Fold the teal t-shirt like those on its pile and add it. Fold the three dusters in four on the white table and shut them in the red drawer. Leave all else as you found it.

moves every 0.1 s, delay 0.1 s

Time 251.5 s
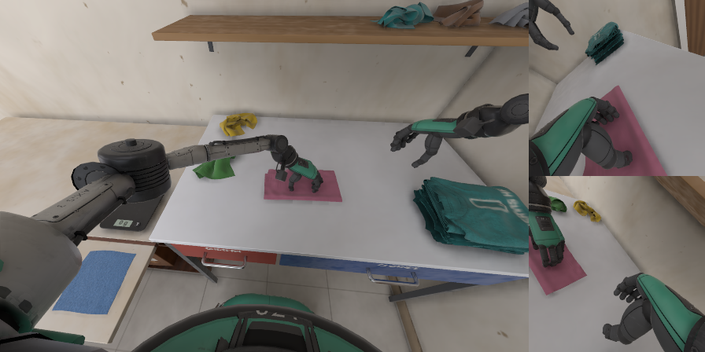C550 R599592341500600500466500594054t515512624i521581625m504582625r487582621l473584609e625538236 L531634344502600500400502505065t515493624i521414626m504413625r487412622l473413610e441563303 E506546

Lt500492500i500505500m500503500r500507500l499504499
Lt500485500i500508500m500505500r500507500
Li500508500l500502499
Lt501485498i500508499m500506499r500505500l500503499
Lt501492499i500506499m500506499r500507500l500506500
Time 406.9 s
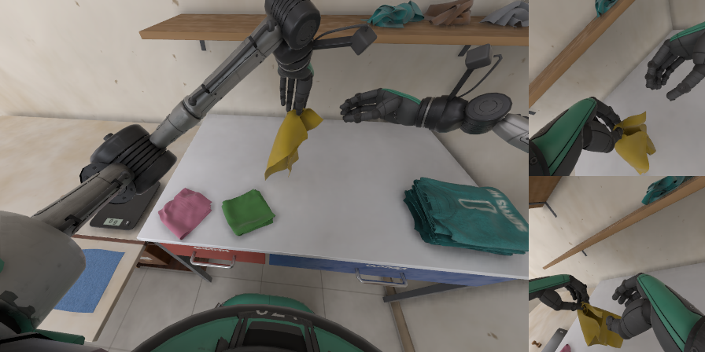C550 R548563348408537508508499600030t515525624i521570625m504570625r488570621l473572609e623549241 L518563352500600500470500405000t517451620i521439626m505439624r487444622l472442609e442558304 E506546

R480500502
R480501501
R481503501
R482505502e497498510
R483507502
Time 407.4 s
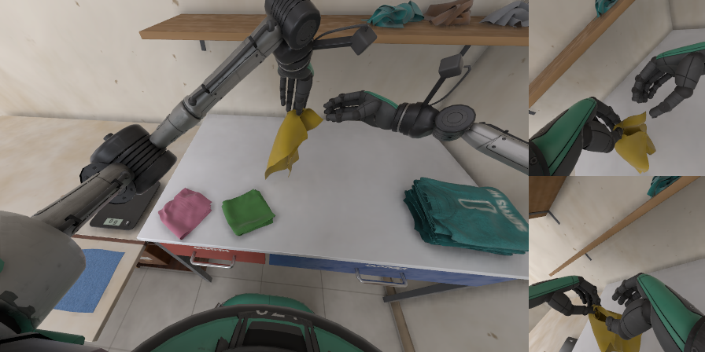C550 R538563349405531510510499599030t515524624i521569625m504569625r488570621l473572609e621552245 L518563352500600500470500405000t517451620i521439626m505439624r487444622l472442609e442558304 E506546

R484508501
R486509501
R491506500
hold
hold
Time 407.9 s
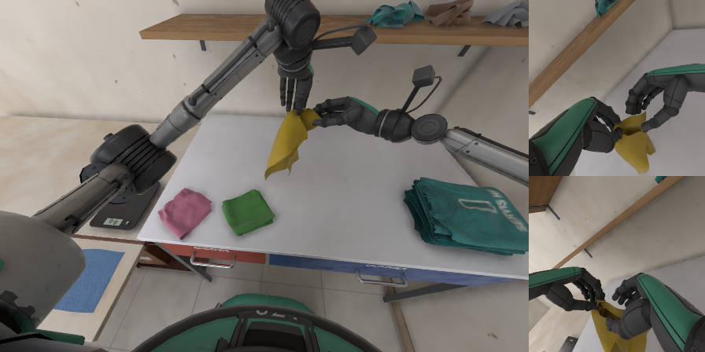C550 R532567350405531510510499599030t515524624i521569625m504569625r488570621l473572609e620552249 L518563352500600500470500405000t517451620i521439626m505439624r487444622l472442609e443558304 E506546

R500500500
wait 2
Rr500497500l500497500
Rt500506499i500497500m500498500
Rt500501500i500499500r500499500l500498500
Rt500504500i500498500m500499500r500499500l500499500
Rt501511498i500494499m500497499
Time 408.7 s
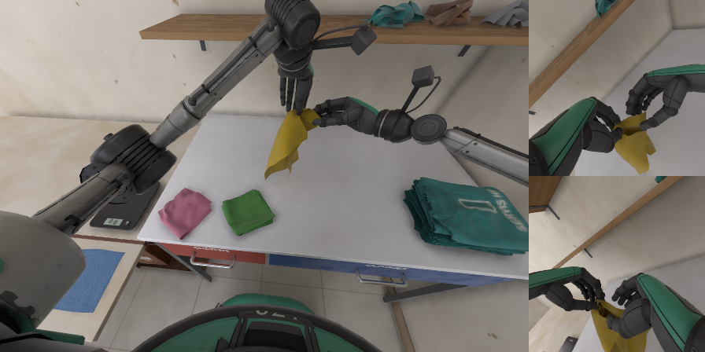C550 R532567350405531510510499599025t515527624i521568625m504568625r488568621l473569609e620552249 L518563352500600500470500405000t517451620i521439626m505439624r487444622l472442609e442558304 E506546

Rt500501500i500499500m500499500
Rt500506498i500496499m500497499
Rt499494502i500502501m500500501
Rt499496501r500497500l500497500
Rt500501500i500499500m500500501
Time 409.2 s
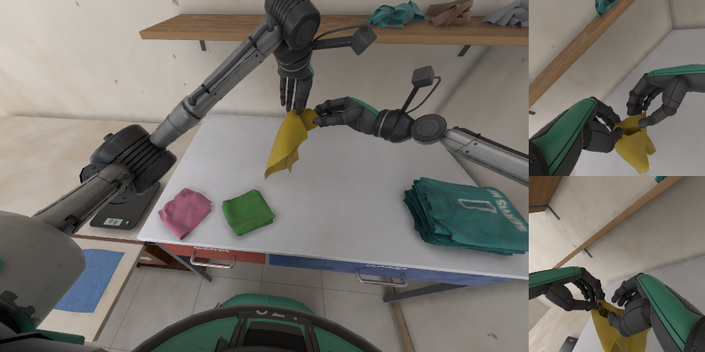C550 R532567350405531510510499599019t515531624i521565625m504566625r488567621l473569609e620552249 L518563352500600500470500405000t517451620i521439626m505439624r487444622l472442609e442558304 E506546

Rt500501500i500498500m500498500r500499500
Rt501504499i500497499m500498499r500499500
Rt501509498i500495499m500497499
Rt500501500i500499500m500499500
Rt500505499i500497500m500498500r500496500l500497500
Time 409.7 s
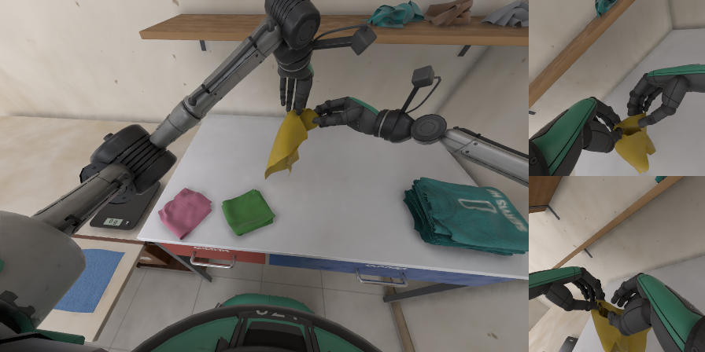C550 R532567350405531510510499599011t516536623i521561624m504563625r488564621l473566609e620552249 L518563352500600500470500405000t517451620i521439626m505439624r487444622l472442609e442558304 E506546

R500500501t499497502i500499501m500497501r500497500
Rt500504499i500497499m500498499
Rt499497501i500500501m500499500
Ri500501500m500499500
Rt500496501m500501501r500497500l500497500
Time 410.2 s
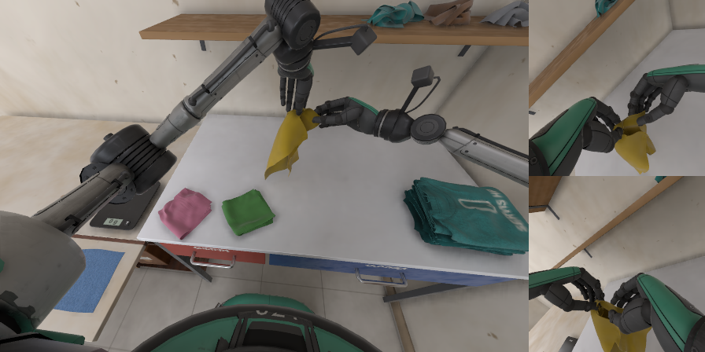C550 R532567350405531510510499599009t515536623i521560625m504561625r488561621l473563609e619552249 L518563352500600500470500405000t517451620i521439626m505439624r487444622l472442609e442558304 E506546

Rt501505499i500497499m500499500
Rt500501500i500498500m500498500r500499500
R500499500t500504499m500498499r500499500l500499500
Rt501511496i500495498m500496498r500496500l500496500
Rt500499500i500501500m500499500r500498500l500498500
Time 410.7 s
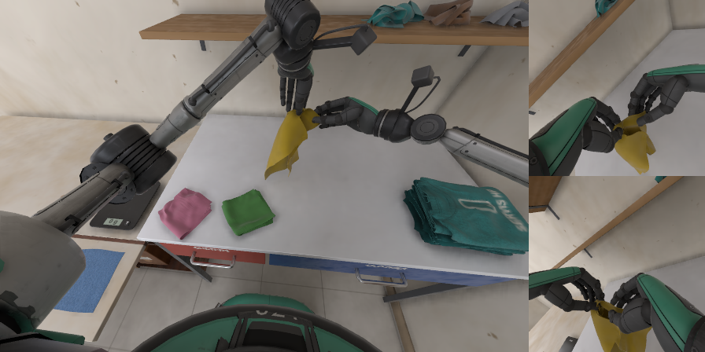C550 R532567350405531510510499599006t515537623i521558625m504559625r488559621l473560609e619552249 L518563352500600500470500405000t517451620i521439626m505439624r487444622l472442609e442558304 E506546

Rt500504499i500497499m500499500r500496500l500497500
Rt501508497i500495498m500498499
Rt502519492i499489496m500495498
Rt503521490i499488496m500494498l500499500
Rt503521490i499488495
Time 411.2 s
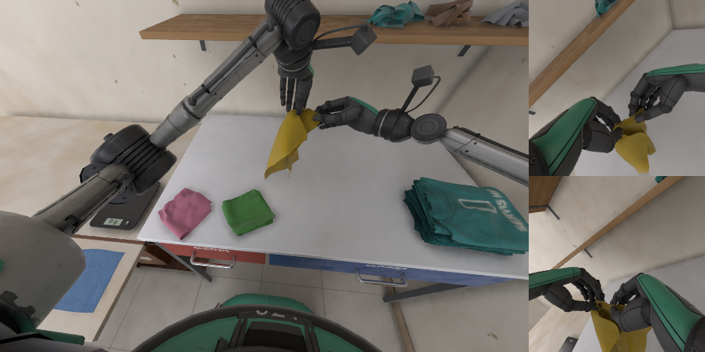C550 R532567350405531510510499599000t516543621i521556624m504557624r488554621l473557610e619552249 L518563352500600500470500405000t517451620i521439626m505439624r487444622l472442609e442558304 E506546

Ri499486494m501494497r500499500l500498500
Rt502520490m501493497r500498500
Rl500498500
Rt503520490i500485494
hold
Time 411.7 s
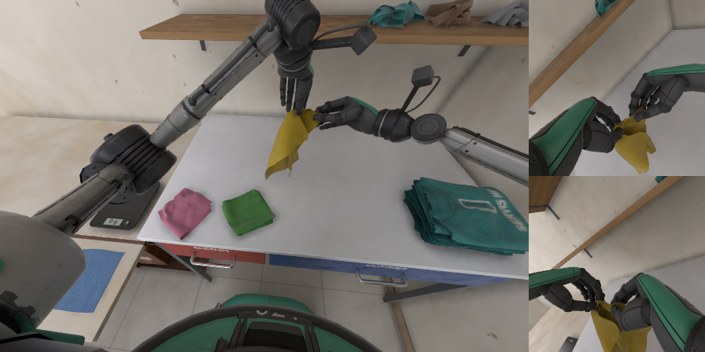C550 R532567350405531510510499599000t516545621i519556624m504556624r488552621l473554610e619552249 L518563352500600500470500405000t517451620i521439626m505439624r487444622l472442609e442558304 E506546

Rm500493497
Rr500499500
Rt503521490l500499500
hold
R499500500i500484494
Rm501492497
Rt503521489i500483493
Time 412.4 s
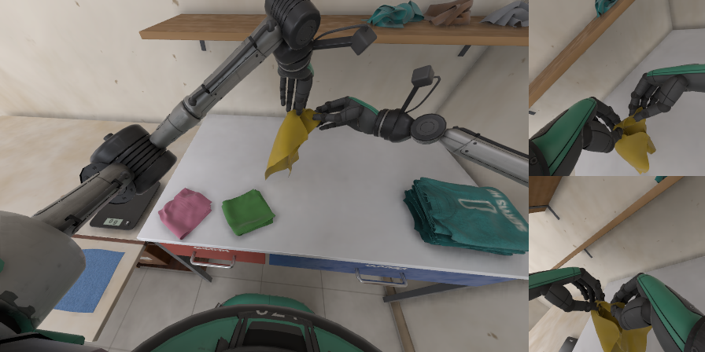C550 R532567350405531510510499599000t516546621i520556625m504556624r488551621l473553610e619552249 L518563352500600500470500405000t517451620i521439626m505439624r487444622l472442609e442558304 E506546

Rr500499500l500499500
Ri499483493
Rm500492496
Rt502522489
hold
Rr500499500l500499500
Ri499482493 Lt501485492i499517494
L500499500500501500500t501491496i499513496m500504499
Lt500494497i499512496m500503499e495495501
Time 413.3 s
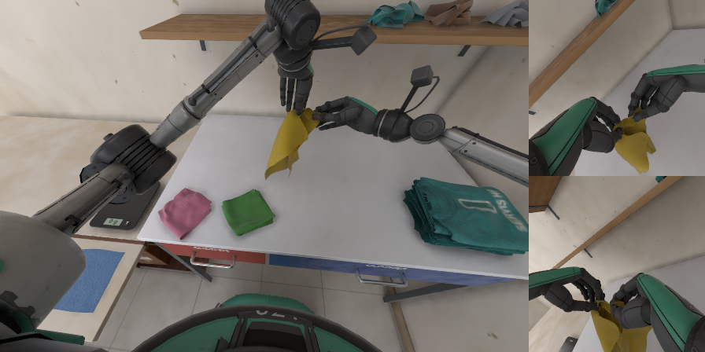C550 R531567350405531510510499599000t517547622i521556626m504554625r488550621l473551610e619552249 L518563352500600500470500405000t517451620i521439626m505439624r487444622l472442609e442558304 E506546

Rt502521489i498482492m501492497r500499500 L499499500500501500500t500499499i500509497m500502499r500499500l500499500
Rl500499500 L499499499500501500500t499508502i500504499m500501500r500496500l500496500e493492502
L499500499500502500500t499518504i500496500m500495501r500492500l500491500
L499499500t499515503i500497500m500499501r500495500l500495500
L499499500500501500500t499515502i500491500m500494500r500492500l500492500
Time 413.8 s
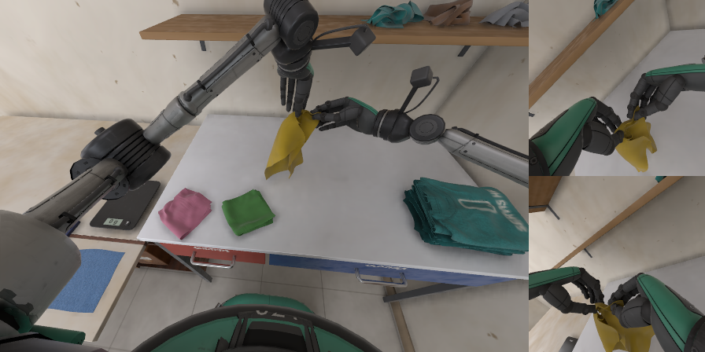C550 R531567350405531510510499599000t517549621i525555626m505554625r488549621l473551610e619552249 L518563352500600500468500405005t516460623i521441625m504439625r487440622l472438609e440556305 E506546

R500499499m500491496 L498498500500501500500t500504500i500498500m500499500r500498500l500499500
R501497499499500496500 L494494500499500497500t500506500i500494500m500494500r500494500l500494500
R501494498499500491500 L489489500498499494500t500502500i500499500m500498500r500498500l500498500
R503490497499500488500 L481484500498499492500t500504500i500496500m500496500r500496500l500495500
R504489496499500488500 L476481500498499492500i500498500l500498500
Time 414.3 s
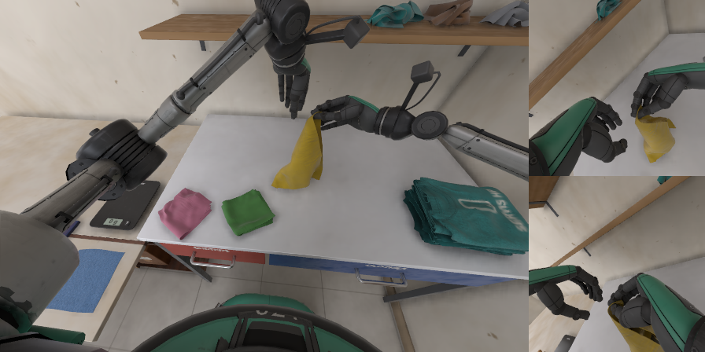C550 R532566350407536510510500599000t517549621i525554625m504554625r488548621l473550610e620550250 L516561352504600499467500406026t515474624i521432625m504432625r487432622l472430609e438556304 E506546

R506487496499500488500 L474482500497498492500t500503500i500498500m500498500r500497500l500498500
R505486496498500488500 L475486500497498492500t500501500r500499500
R504485496498502486500 L475495499497496491500
R503483496497503484500 L475504497497494489500
R503481496497504483500 L474513494497493488500
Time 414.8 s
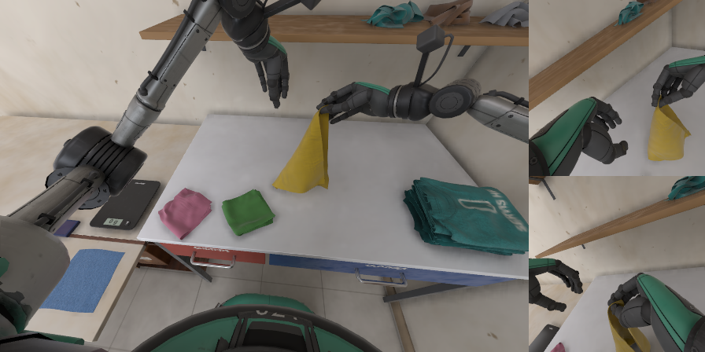C550 R535561348417555509511500599000t517549621i525554625m504554626r488548621l473550610e621543250 L505554352518598495470501404031t515476624i521430625m504430625r487429622l472428609e428559302 E506546

R503479496497505483500 L474518492497493487500
R503480496498505483500e495481511 L475522490497492488500
R502480496497505482500e493482515 L477524489497492488500t500499500i500501500r500501500
R501482496497505482500e491483517 L480524489497492488500e472524470
R499486496497505483500e489485519 L484525489497493488500e475522469
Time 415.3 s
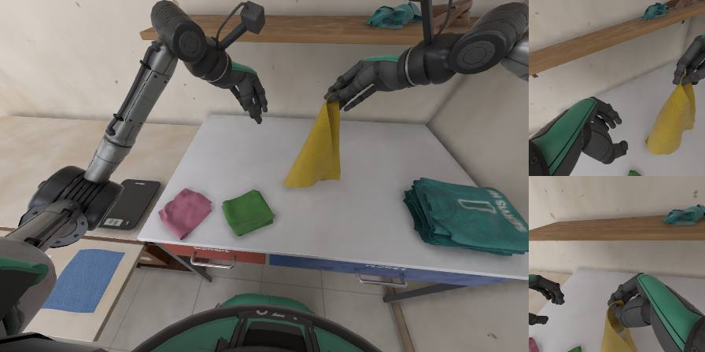C550 R537552347438577512519500598000t517549621i525554625m504554626r488548621l473550610e619536255 L493563348539592495483502401031t515476624i521430625m504430625r487430622l472428609e414572291 E506546

R498488496496506484500 L488521490498494488500
R497491496494508485500 L492521490499495489500
R497491496494509486500 L493520490499495490500
R497492496494508486500 L494520490499495490500
R498493496494508485500 L494521490500495490500
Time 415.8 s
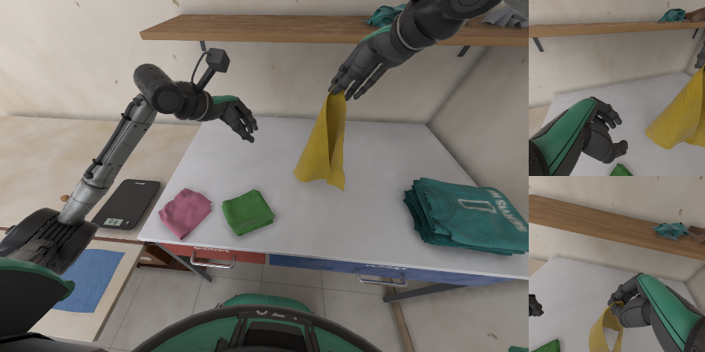C550 R537547345462592511531501595000t517549621i525554625m504554626r488548621l473550610e613528264 L488574343557582497494501400030t515475624i521431625m504430625r487430622l472428609e404582275 E506546

R497494495494508485500 L495521490500495490500
R497494495494508486500 L495521490500495490500
R497495495494508486500 L495521490499494490500
R497496495495509486500 L496522490499495490500
R497497495495508487500 L497520491500495491500
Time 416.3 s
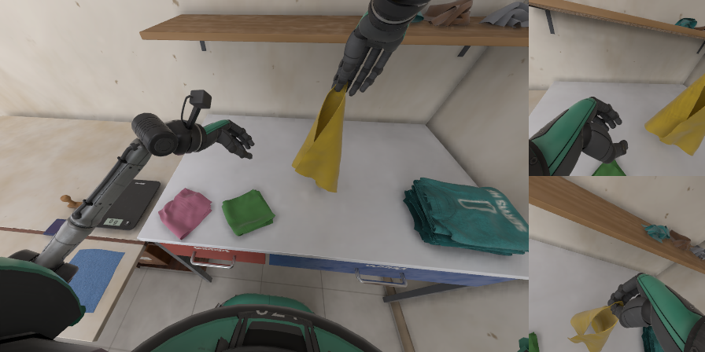C550 R537544342487599504544502590000t517549621i525554625m504554626r488548621l473550610e603520274 L486584338570571503503501400030t515475624i521431625m504430625r487430622l472428609e398589259 E506546

R498498497497505491500 L498513494500497494500
L500505497
hold
hold
hold
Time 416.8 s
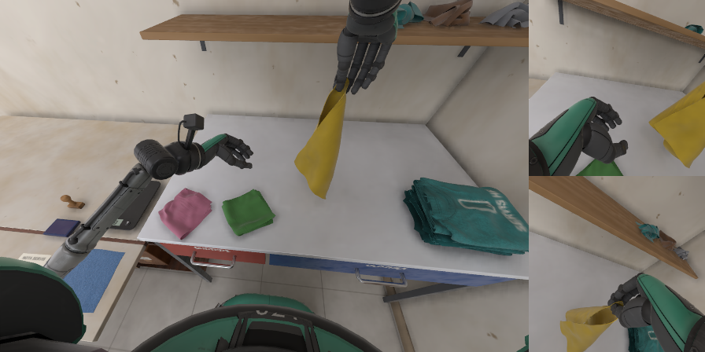C550 R537544341500600501551499586000t517549621i525554625m504554626r488548621l473550610e597516278 L486589336576564506507500400030t515475624i521431625m504430625r487430622l472428609e398592250 E506546

R499500499
hold
L500500501
hold
hold
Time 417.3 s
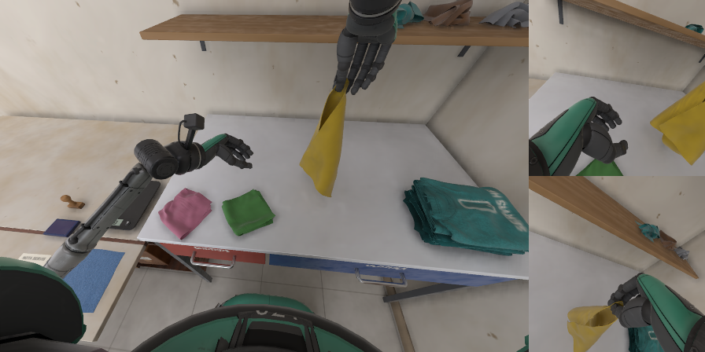C550 R537544340500600501551499586000t517549621i525554625m504554626r488548621l473550610e597516278 L486589336576565505507500400030t515475624i521431625m504430625r487430622l472428609e398592250 E506546

hold
hold
hold
hold
hold
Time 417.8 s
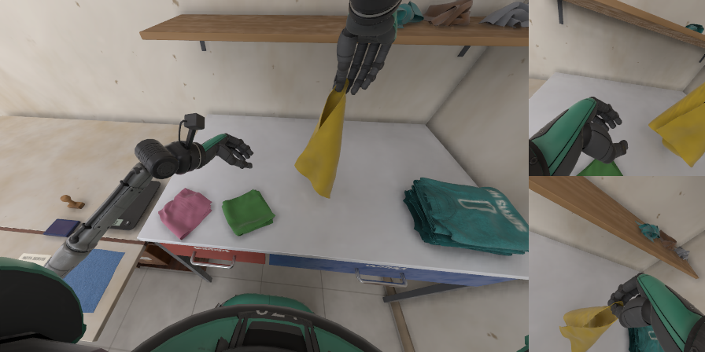C550 R537544340500600501551499586000t517549621i525554625m504554626r488548621l473550610e597516278 L486589336576565505507500400030t515475624i521431625m504430625r487430622l472428609e398592250 E506546

hold
hold
hold
hold
hold
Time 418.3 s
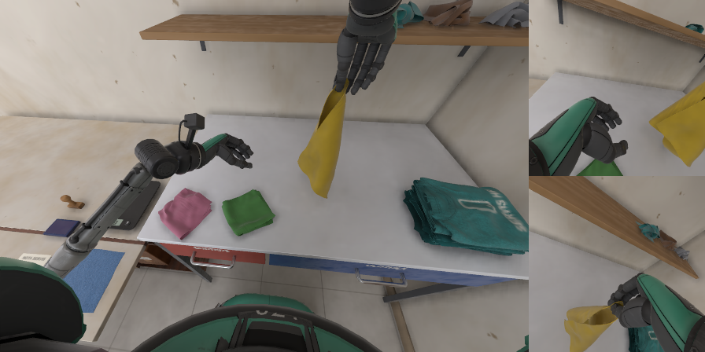C550 R537544340500600501551499586000t517549621i525554625m504554626r488548621l473550610e597516277 L486589336576565505507500400030t515475624i521431625m504430625r487430622l472428609e398592250 E506546

hold
hold
hold
hold
hold
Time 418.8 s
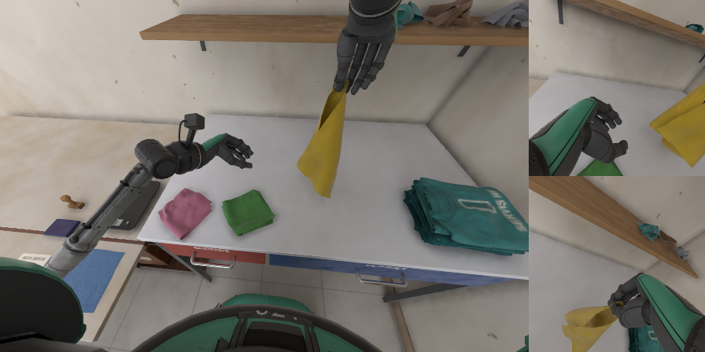C550 R537544340500600501551499586000t517549621i525554625m504554626r488548621l473550610e597516277 L486589336576565505507500400030t515475624i521431625m504430625r487430622l472428609e398592250 E506546

hold
hold
hold
hold
hold
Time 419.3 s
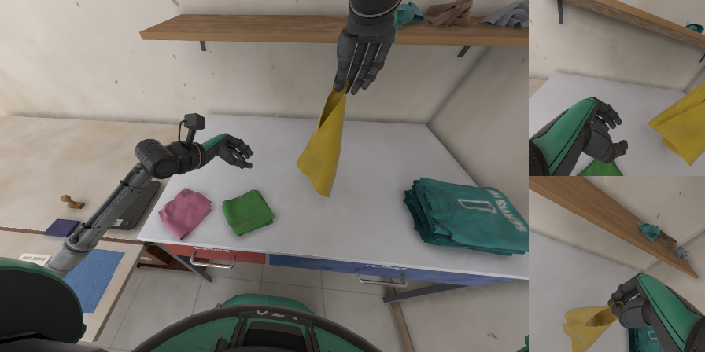C550 R537544340500600501551499586000t517549621i525554625m504554626r488548621l473550610e597516277 L486589336576565505507500400030t515475624i521431625m504430625r487430622l472428609e398592250 E506546

hold
hold
hold
hold
hold
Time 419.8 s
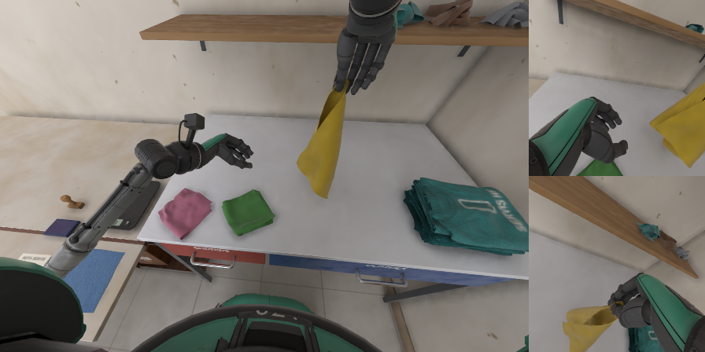C550 R537544340500600501551499586000t517549621i525554625m504554626r488548621l473550610e597516277 L486589336576565505507500400030t515475624i521431625m504430625r487430622l472428609e398592250 E506546

hold
hold
hold
hold
hold
